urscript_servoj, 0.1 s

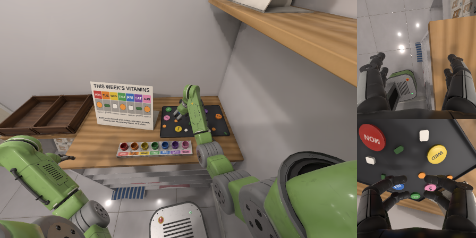R joints -2 23 29 68 141 130 20, 650 -138 80, 26 15 -95, -48 88 1, 31, tips 18 -25 131, 18 22 130, -18 22 131, -18 -22 131. L joints 40 -24 80 67 117 140 -115, 383 503 113, 8 27 -96, 96 -29 0, 126, tips 18 74 147, 18 -74 147, -18 -74 147, -18 74 147. Torso joints 712. Base. Camera 110 -14 695, 64 -12 -76, -19 -98 0
servoj([-0.0428, 0.3937, 0.5002, 1.1813, 2.4671, 2.2609, 0.3495]) # right
rq_move(193) # right
set_thumb([0.018, -0.025, 0.131]) # right
set_index([0.018, 0.022, 0.130]) # right
set_middle([-0.018, 0.022, 0.131]) # right
set_ring([-0.018, -0.022, 0.131]) # right
servoj([0.7039, -0.4164, 1.3971, 1.1614, 2.0453, 2.4375, -2.0017]) # left
rq_move(0) # left
set_thumb([0.018, 0.074, 0.147]) # left
set_index([0.018, -0.074, 0.147]) # left
set_middle([-0.018, -0.074, 0.147]) # left
set_ring([-0.018, 0.074, 0.147]) # left
set_torso([0.712])
set_base([0.000, 0.000, 0.0000])

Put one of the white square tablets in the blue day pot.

servoj([0.0373, 0.4798, 0.4453, 1.1127, 2.4749, 2.2063, 0.4385]) # right
rq_move(197) # right
set_thumb([0.018, -0.023, 0.131]) # right
set_index([0.018, 0.022, 0.131]) # right
set_middle([-0.018, 0.022, 0.130]) # right
set_ring([-0.018, -0.021, 0.131]) # right
